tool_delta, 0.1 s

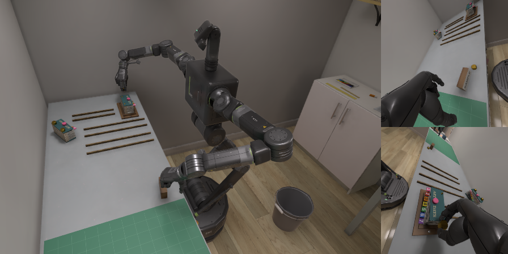R -409 868 1548, 0 100 -1, -7 -1 -100, 17, tips 15 30 124, 24 60 125, 6 63 125, -10 43 56, -22 42 51. L -28 844 685, 0 100 0, 89 0 -46, 52, tips 15 -1 124, 15 -93 125, 6 -44 74, -9 -40 66, -21 -39 60. Base. Camera 1811, 4 61 80, 100 -6 0

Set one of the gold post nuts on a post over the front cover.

R498515500500500466485t501512497i499495498m500493497r500500500l500500500 L500500500500500500501t500500500i500500500m500500500r500500500l500500500 B500500500
